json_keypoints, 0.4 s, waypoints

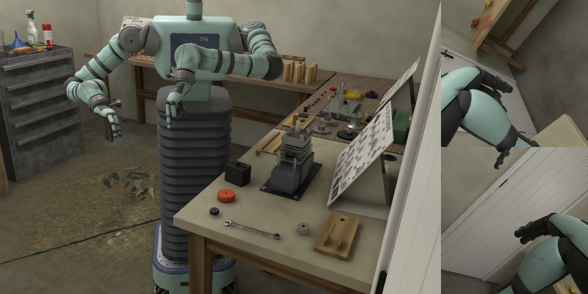R 461 -268 202, 46 21 -86, 78 36 50, 81, tips 13 -10 103, 18 89 104, 3 89 105. L 519 -71 273, 4 9 -100, -89 45 1, 60, tips 13 10 103, 13 -88 104, 5 -37 62. Base. Camera 1646 -61 694, -91 10 -41, 10 99 3
{"right": {"points": [406.7, -293.9, 305.5, 422.1, -286.7, 176.5, 500.9, -250.1, 227.1], "thumb": [12.9, -10.4, 103.1], "index": [17.6, 89.2, 104.2], "middle": [3.4, 89.3, 105.4]}, "left": {"points": [514.6, -82.4, 392.9, 483.2, -53.4, 273.8, 555.0, -89.5, 273.2], "thumb": [12.6, 10.4, 103.2], "index": [13.2, -88.1, 104.2], "middle": [4.9, -36.9, 62.3]}, "base": [0.0, 0.0, 0.000]}

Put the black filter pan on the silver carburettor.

{"right": {"points": [407.2, -293.7, 217.3, 422.1, -286.3, 88.3, 501.2, -249.9, 138.7], "thumb": [12.9, -10.5, 103.1], "index": [17.3, 89.5, 103.9], "middle": [3.4, 89.5, 105.4]}, "left": {"points": [514.9, -82.5, 304.4, 483.5, -53.5, 185.4, 554.8, -89.4, 184.6], "thumb": [12.5, 10.7, 103.7], "index": [13.3, -88.9, 104.5], "middle": [4.9, -36.9, 62.2]}, "base": [-0.1, 0.2, 0.000]}
